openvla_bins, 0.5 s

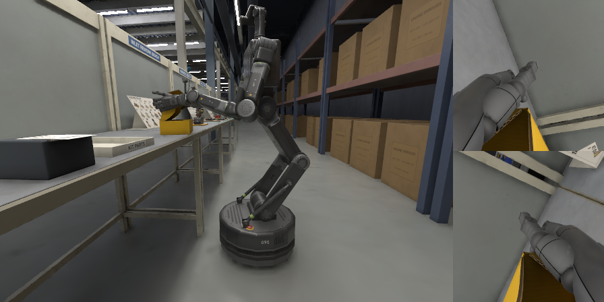R -380 -325 1319, -61 4 -79, -77 21 60, 0, tips 64 96 80, 23 80 105, 5 85 111, -14 78 106, -33 112 96. L -375 -302 1181, -65 -25 72, 74 -41 53, 0, tips 64 -96 80, 23 -81 105, 5 -84 111, -13 -79 106, -32 -68 91. Base. Camera 938, -2 -98 -18

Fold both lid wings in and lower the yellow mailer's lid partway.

144 133 129 127 115 128 0 128 128 128 128 128 128 128 128 128 128 128 128 125 124 131 147 132 129 128 122 128 0 128 128 128 128 128 128 128 128 128 128 128 128 128 127 127 128 128 128
